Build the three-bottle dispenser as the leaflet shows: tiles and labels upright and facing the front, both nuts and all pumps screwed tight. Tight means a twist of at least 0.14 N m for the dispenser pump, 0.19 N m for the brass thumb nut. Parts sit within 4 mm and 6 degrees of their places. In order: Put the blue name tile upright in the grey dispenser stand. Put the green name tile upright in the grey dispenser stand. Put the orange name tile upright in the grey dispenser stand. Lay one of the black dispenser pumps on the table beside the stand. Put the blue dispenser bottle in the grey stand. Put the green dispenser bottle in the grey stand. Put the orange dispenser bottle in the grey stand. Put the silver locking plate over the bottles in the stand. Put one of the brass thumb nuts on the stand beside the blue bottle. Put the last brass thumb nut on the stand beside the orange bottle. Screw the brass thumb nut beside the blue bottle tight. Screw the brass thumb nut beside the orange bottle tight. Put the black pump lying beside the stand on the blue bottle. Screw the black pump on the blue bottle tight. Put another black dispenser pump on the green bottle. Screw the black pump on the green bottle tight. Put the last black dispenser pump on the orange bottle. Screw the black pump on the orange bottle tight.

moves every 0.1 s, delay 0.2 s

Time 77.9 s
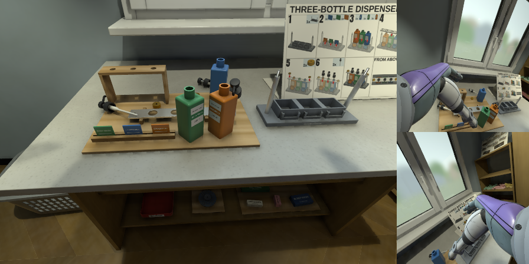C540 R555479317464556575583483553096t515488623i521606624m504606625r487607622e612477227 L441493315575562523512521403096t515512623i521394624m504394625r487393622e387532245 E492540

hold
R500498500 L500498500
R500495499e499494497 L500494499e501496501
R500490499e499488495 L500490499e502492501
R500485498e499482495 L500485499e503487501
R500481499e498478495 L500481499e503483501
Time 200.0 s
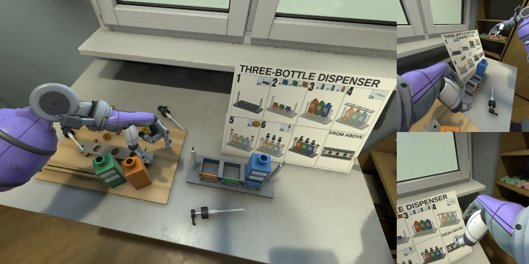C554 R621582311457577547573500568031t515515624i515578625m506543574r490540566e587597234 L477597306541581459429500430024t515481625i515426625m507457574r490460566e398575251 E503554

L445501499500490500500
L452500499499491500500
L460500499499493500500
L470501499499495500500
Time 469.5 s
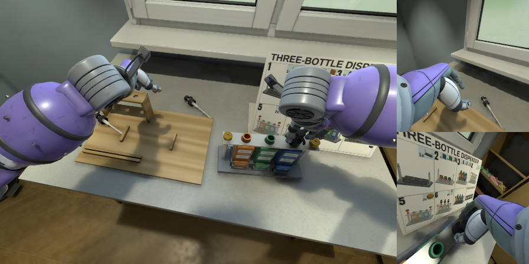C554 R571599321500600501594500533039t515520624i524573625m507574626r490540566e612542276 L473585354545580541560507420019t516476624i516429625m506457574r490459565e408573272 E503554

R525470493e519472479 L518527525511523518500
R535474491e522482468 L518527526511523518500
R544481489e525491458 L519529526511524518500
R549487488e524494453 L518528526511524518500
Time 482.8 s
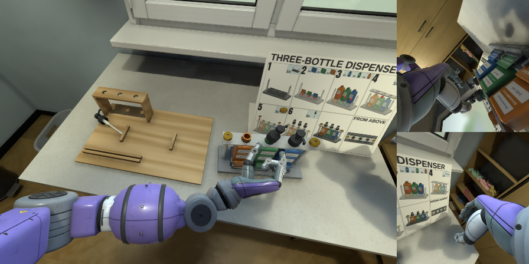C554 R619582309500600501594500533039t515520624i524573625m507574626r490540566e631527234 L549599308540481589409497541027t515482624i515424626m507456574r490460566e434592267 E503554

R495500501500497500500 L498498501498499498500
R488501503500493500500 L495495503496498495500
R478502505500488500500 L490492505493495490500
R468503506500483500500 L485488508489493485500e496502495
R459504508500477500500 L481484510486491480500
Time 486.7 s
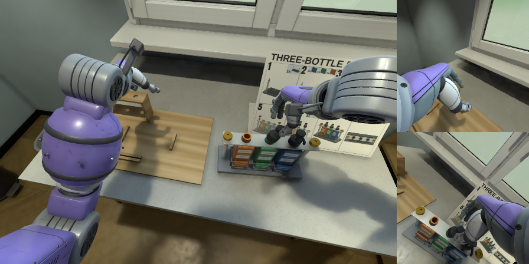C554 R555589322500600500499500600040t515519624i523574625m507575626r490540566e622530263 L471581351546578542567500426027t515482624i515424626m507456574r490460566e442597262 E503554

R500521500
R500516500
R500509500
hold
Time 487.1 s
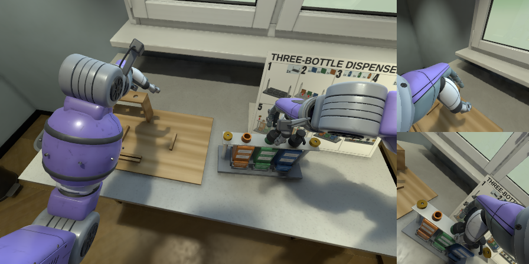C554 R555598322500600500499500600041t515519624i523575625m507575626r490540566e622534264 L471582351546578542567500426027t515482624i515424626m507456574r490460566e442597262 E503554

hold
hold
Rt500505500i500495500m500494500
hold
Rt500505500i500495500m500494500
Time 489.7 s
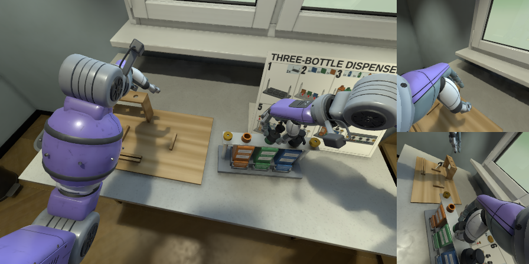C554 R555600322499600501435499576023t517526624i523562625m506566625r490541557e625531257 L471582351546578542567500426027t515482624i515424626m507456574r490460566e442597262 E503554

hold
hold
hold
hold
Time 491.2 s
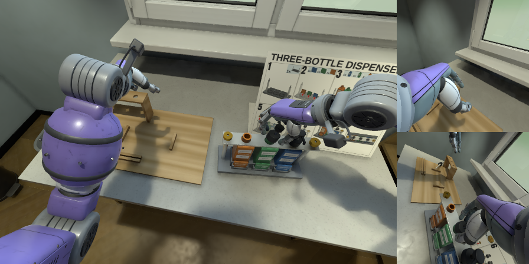C554 R555600322499600501435499576037t514520624i524571625m506573626r490541559e625531257 L471581351546578542567500426027t515482624i515424626m507456574r490460566e442597262 E503554

R500498500
R500494500499500499500
R500486500r500500501
R500479500
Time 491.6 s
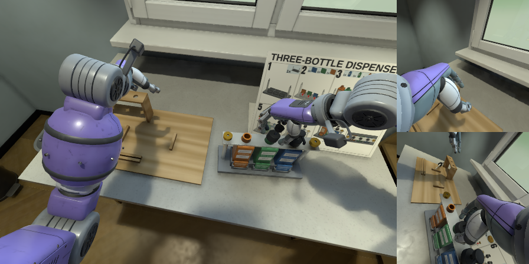C554 R555600322499600501435499576038t515520624i524573625m506574626r490541565e625531257 L471581351546578542567500426027t515482624i515424626m507456574r490460566e442597262 E503554

R500477500
R500478500
R500484500
R500490500
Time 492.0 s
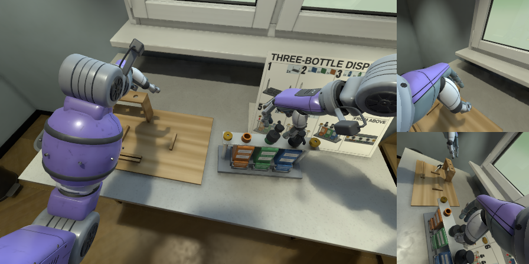C554 R555591322500600500435500576038t515520624i524573625m506574626r490540566e626528256 L471581351546578542567500426027t515482624i515424626m507456574r490460566e442597262 E503554

R500495500
hold
hold
R500502501t500499500i500501500
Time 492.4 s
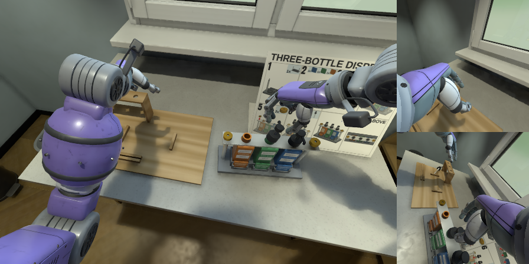C554 R555587322500600500435500576038t515520624i524573625m506574626r490540566e626527255 L471582351546578542567500426027t515482624i515424626m507456574r490460566e442597262 E503554

R500509500t500498500i500502500m500502500
R500517500
R500522500
R500522500
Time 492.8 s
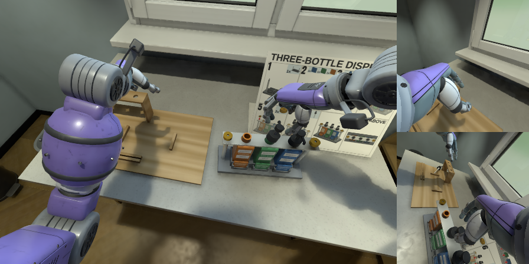C554 R555590322500600500435500576040t515519624i524574625m506575626r490540566e626527255 L471581351546578542567500426027t515482624i515424626m507456574r490460566e442597262 E503554

R500520500
R500516500
R500509500e499498503
Re500497501
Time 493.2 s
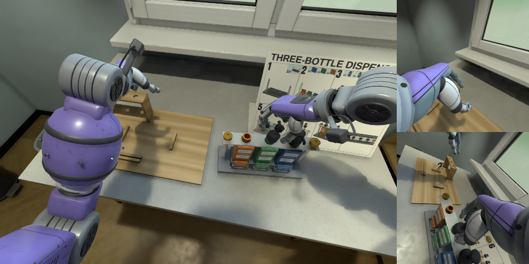C554 R555599322500600500435500576042t515518624i524575625m506576626r490540566e625530257 L471581351546578542567500426027t515482624i515424626m507456574r490460566e442597262 E503554

hold
hold
Rt500503500i500498500m500497499
R500500500t500505500i500496500m500494499
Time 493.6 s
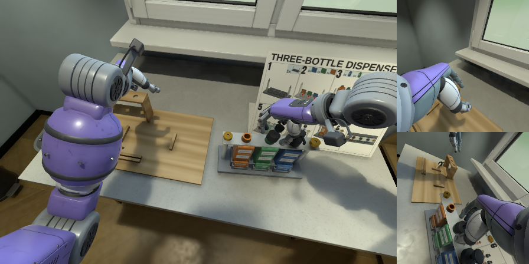C554 R555600322500600500435500576042t515518624i524575625m506576626r490540566e625530257 L471581351546578542567500426027t515482624i515424626m507456574r490460566e442597262 E503554

Rt500505500i500496500m500495500
Rt500504500i500496500m500496500
Rt500504500i500496500m500496500
Rt500504500i500496500m500495500
Rt500499500i500496500
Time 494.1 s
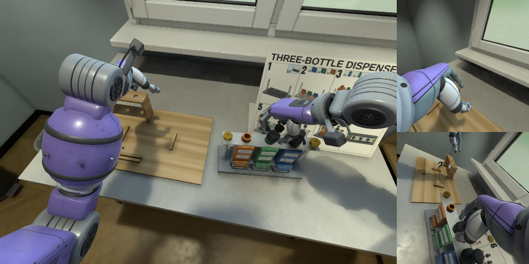C554 R555600322500600500435500576032t515523624i524570625m506570625r490540566e625530257 L471581351546578542567500426027t515482624i515424626m507456574r490460566e442597262 E503554

Ri500496500m500501500
R500500500500499500500i500496500
R500499500500492500500i500496500
R500498500500485500500i500495500
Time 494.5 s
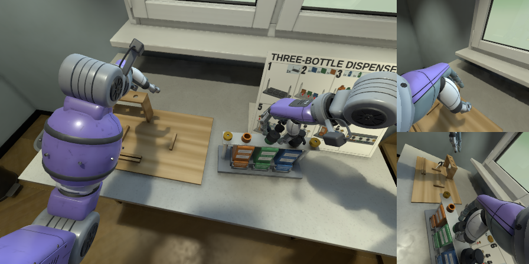C554 R555600322500600500435500576028t515523625i524565625m506567626r490540566e625530257 L471581351546578542567500426027t515482624i515424626m507456574r490460566e442597262 E503554

R500498500500484500500i500495500
R500499500500485500500i500495500
R500501500500484500500i500495500
R500503500500482500500i500494500
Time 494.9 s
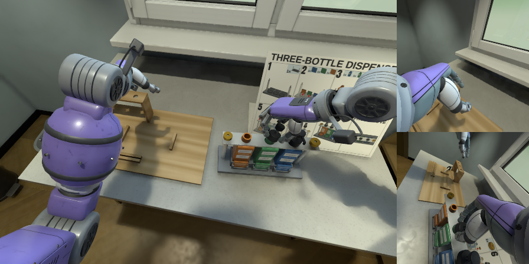C554 R555599322500600500423500564027t515523624i524560625m506569625r490540566e625529258 L471581351546578542567500426027t515482624i515424626m507456574r490460566e442597262 E503554

R500504500500479500500t501506499i499498499m500498499
R501504501500477500500t501511498i498497498m500495499r500500498
R501504501500479500500t501517496i498494497m500493498r500500497
R501504501500482500500i498491496m500494498
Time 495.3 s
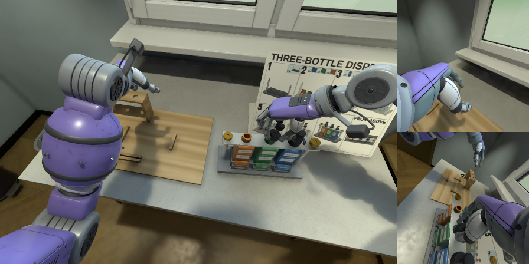C554 R555600322500600500409500541025t515523624i524557626m506569625r490540566e623530261 L471581351546578542567500426027t515482624i515424626m507456574r490460566e442597262 E503554

R501503501500488500500t499514497i498490497m500494498r500500497e496500508
Rt497513497r500500497
hold
Ri499492497r500500497
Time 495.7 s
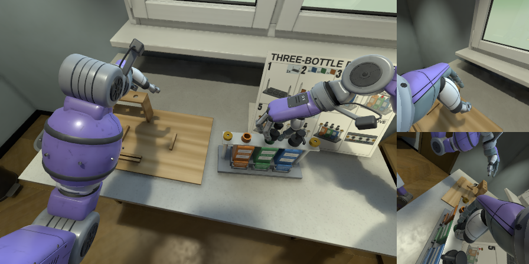C554 R555601322499600500401499517019t518527624i523557625m506565624r490540562e621532265 L471581351546578542567500426027t515482624i515424626m507456574r490460566e442597262 E503554

R500500501500500500500
hold
Rt496514496i499494498r500501498
hold
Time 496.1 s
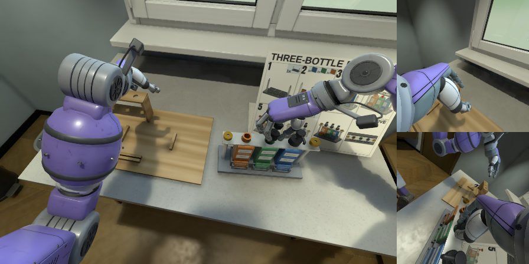C554 R555600322499600500401499516018t517527624i524555625m506565624r490541559e621531265 L471581351546578542567500426027t515482624i515424626m507456574r490460566e442597263 E503554

R500500500500500500500
Ri498496499m500494498r500501499
hold
Rt500514496m500491497r500501499
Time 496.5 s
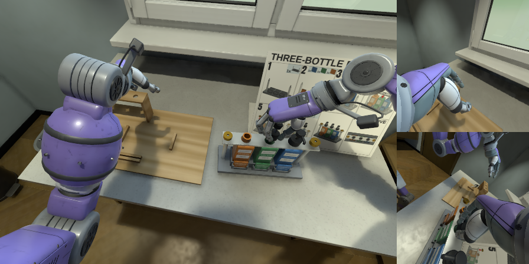C554 R555600322499600499401499516017t515527624i524554624m506566625r490541557e621531265 L471581351546578542567500426027t515482624i515424626m507456574r490460566e442597262 E503554

Rt500514497
Rt500507499i500498499m500496499
Rt500499500i501500500m499500500
Ri500501500m500501500
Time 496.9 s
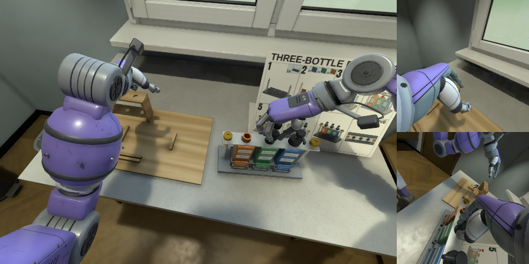C554 R555600321499600499401499516017t514528624i523554625m507566625r490543556e621531265 L471581351546578542567500426027t515482624i515424626m507456574r490460566e442597262 E503554

Rt500499500i500502500m500502500
Rt500499500i500503500m500503500
Rt499497500i500504500m500504500
Rt500492500i501514500m500507500r500498504
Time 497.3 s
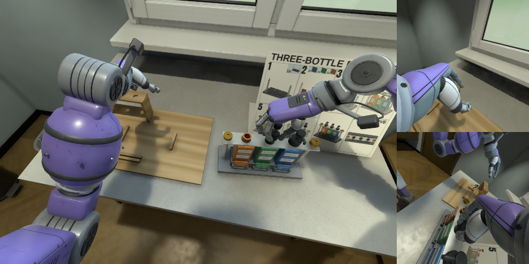C554 R555600321499600499401499516021t514525624i524555625m506568625r490543556e621531265 L471581351546578542567500426027t515482624i515424626m507456574r490460566e442597262 E503554

Rt500491500i501517500m500504500r500497506
Rt501495500i499517500m500501500r500498507
Rt501501500i499507500r500500506
R500499501
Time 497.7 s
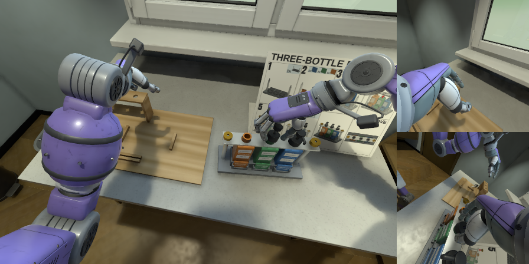C554 R555600322499600499401499516039t514518624i525570625m506574625r490540561e621531264 L471581351546578542567500426027t515482624i515424626m507456574r490460566e442597262 E503554

R500497501t500503500i500498500
R500490501500500499500r500500501
R500482501
R500478500
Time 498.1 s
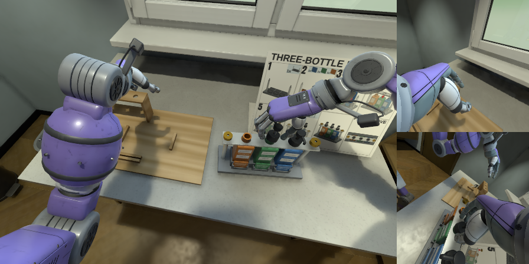C554 R555599322499600499401499516038t515520624i523574625m506573625r490541565e621531265 L471581351546578542567500426027t515482624i515424626m507456574r490460566e442597262 E503554

R500477500
R500480500
R500486500
R500493500500500500500
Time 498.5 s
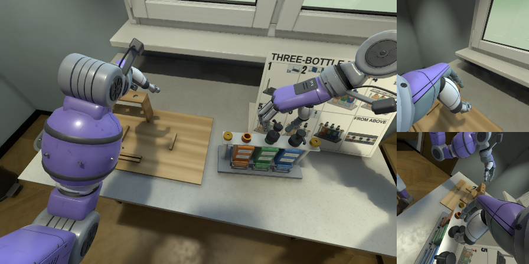C554 R555590322500600500401500516038t515520624i523573625m506573625r490540566e622528264 L471581351546578542567500426027t515482624i515424626m507456574r490460566e442597262 E503554

R500497500
hold
hold
R500502500t500499500i500501500m500502500
R500509500t500498500i500502500
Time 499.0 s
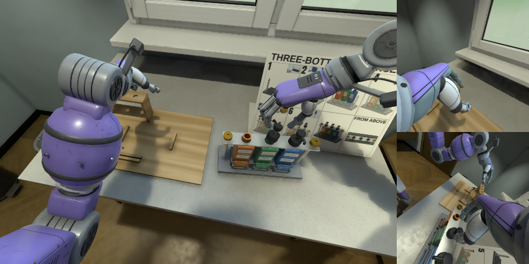C554 R555587322500600500401500516038t515520624i523573625m506573625r490540566e622527263 L471581351546578542567500426027t515482624i515424626m507456574r490460566e442597262 E503554

R500516500m500502500
R500521500e499504502
R500523500e499504502
R500520500
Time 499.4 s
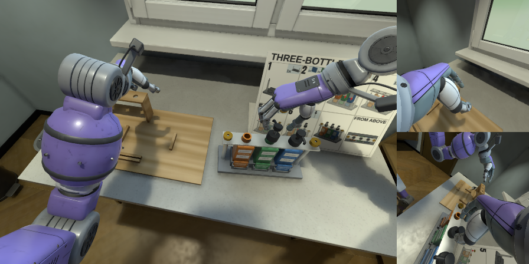C554 R555591322500600500401500516041t515519624i523575625m506575625r490540566e622529263 L471581351546578542567500426027t515482624i515424626m507456574r490460566e442597262 E503554

R501516500
R500508500
R500503500
hold
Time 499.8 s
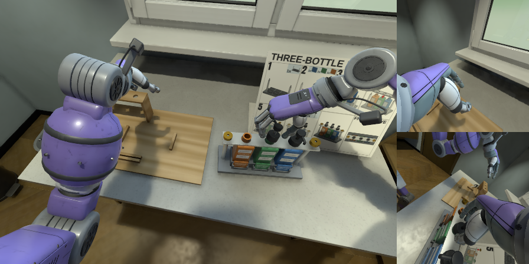C554 R555599322500600500401500516041t515519624i523575625m506575625r490540566e621531265 L471581351546578542567500426027t515482624i515424626m507456574r490460566e442597262 E503554

hold
Rt500505500i500496500m500495500
hold
Rt500505500m500495500
Rt500504500i500497500m500495500
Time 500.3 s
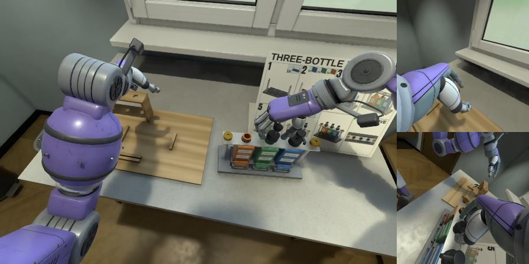C554 R555600322500600500401500516037t515521624i523573625m506573625r490540566e621531265 L471581351546578542567500426027t515482624i515424626m507456574r490460566e442597262 E503554

Rm500495500
Rt500503500i500497501m500495500
Rt500499500i500497501m500501500
Rt500499500i500496500
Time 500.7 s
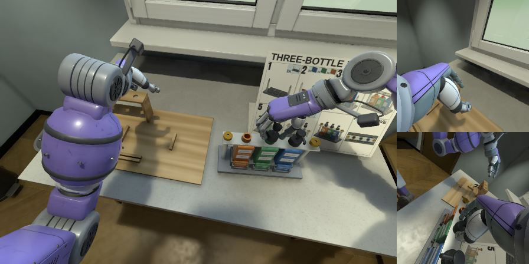C554 R555600322500600500401500516029t515524624i523569625m506568626r490540566e621531265 L471581351546578542567500426027t515482624i515424626m507456574r490460566e442597262 E503554

R500499500500496500500i500494500
R500498500500489500500i500494500
R500498500500484500500t500501500i500499500m500499500
R499499500500484500500t501507499i500499499m500497499
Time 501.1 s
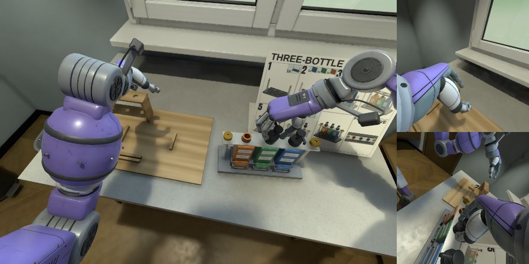C554 R555599322500600500401500512029t515523624i524565626m506569625r490540566e621531265 L471581351546578542567500426027t515482624i515424626m507456574r490460566e442597262 E503554

R500500500500484500500t501510498m500496499r500500497
R500502500500483500500t500508499i500498499
R500503500500481500500t500507499i499496499m500496499r500500497e490501515
R500504500500478500500t500508498i499495498m500495498r500500497
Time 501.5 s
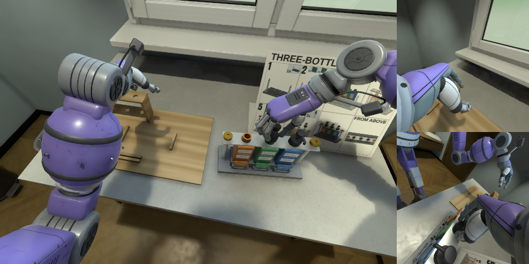C554 R555599322500600500401500488026t515526624i524565625m506568625r490540564e618532269 L471581351546578542567500426027t515482624i515424626m507456574r490460566e442597262 E503554

R500503501500478500500t500509498m500494498
R500503500500480499500t500511497i499495499r500500497
R500503500500485499500t498512497i499494499m500494498r500501497
R500503500500492500500t497514496i499493498
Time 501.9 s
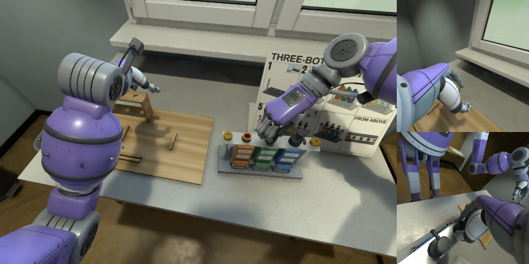C554 R555600322499600500409499459024t517526624i524564625m506567625r490540561e614533275 L471581350546578542567500426027t515482624i515424626m507456574r490460566e442597262 E503554

Rt495513497r500501498
Rr500501498
hold
R500500500500500500500
Rt494513496r500501499
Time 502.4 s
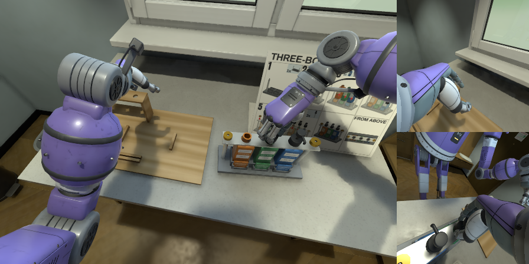C554 R555600322499600500414500449023t519527624i524564625m506566624r490542557e611534278 L471581350546578542567500426027t515482624i515424626m507456574r490460566e442597263 E503554

hold
hold
R500500500t493513496
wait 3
Rt495509498i500496499m500496499
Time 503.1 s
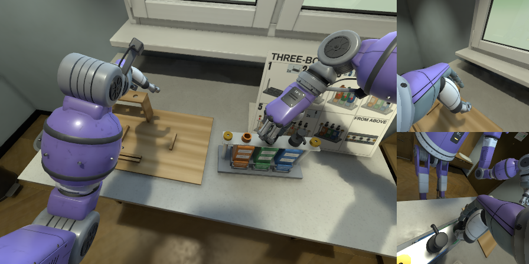C554 R555600322499600500414500449025t518526624i524564625m506567625r490543556e612534278 L471581350546578542567500426027t515482624i515424626m507456574r490460566e442597262 E503554

Rt499503500i500499500m500499500
Rt500499500i500501500m500501500
Rt500499500i500502500m500501500
Rt499498500i500502500m500502500
Rt499498500i500503500m500502500
Rt499496500i500504500m500504500
Rm500503500
Rt500499500r500500501
Rt499500500i500503500r500498505
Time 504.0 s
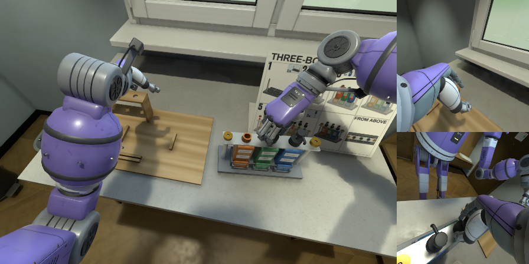C554 R555600322499600500414500449033t518522624i524569625m506571625r490543556e612534278 L471581350546578542567500426027t515482624i515424626m507456574r490460566e442597262 E503554

Rt498500500i500503500m500501500r500497506
R500498501t498499500r500498507
R500494501500500499500i500502500r500499505
R500486501r500500504
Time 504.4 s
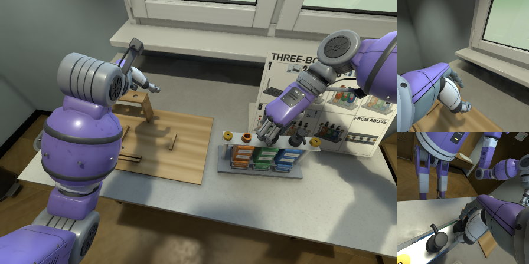C554 R555600322499600500414500449036t516521624i524572625m506573625r490541561e612534278 L471581350546578542567500426027t515482624i515424626m507456574r490460566e442597262 E503554

R499480500
R499477500
R500478500
R500483500
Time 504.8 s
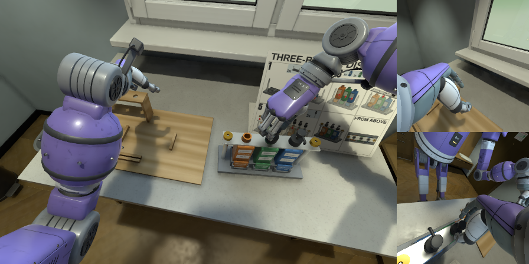C554 R555594322500600500414500449038t516521624i524573625m506573625r490540566e612532278 L471581350546578542567500426027t515482624i515424626m507456574r490460566e442597262 E503554

R500489500
R500495500
hold
hold
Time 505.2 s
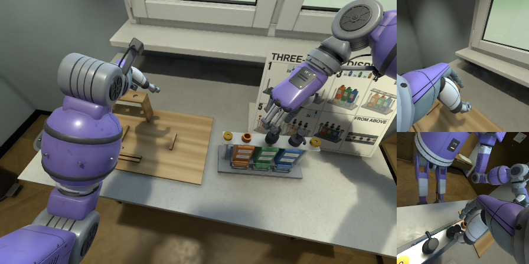C554 R555587322500600500414500449038t516521624i524573625m506573625r490540566e613529277 L471581350546578542567500426027t515482624i515424626m507456574r490460566e442597262 E503554

R500510500
R500519499499500501500e499505501
R500524499
R500523500
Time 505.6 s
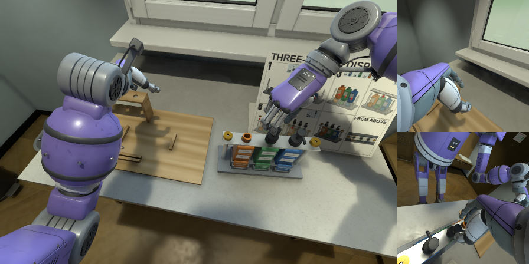C554 R555590322500600500414500449038t516521624i524573625m506573625r490540566e613530277 L471581350546578542567500426027t515482624i515424626m507456574r490460566e442597262 E503554

R500522500
R500517500
R500509500
R500503500
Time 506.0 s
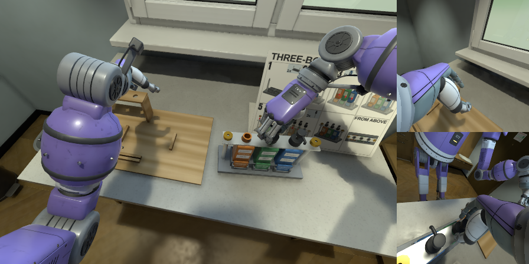C554 R555599322499600499414499449038t516521624i524573625m506573625r490540566e612533278 L471581350546578542567500426027t515482624i515424626m507456574r490460566e442597262 E503554

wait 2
Rt499505500i500496500m500495500
hold
Ri500496500m500495500
Rt500504500i500496500m500495500
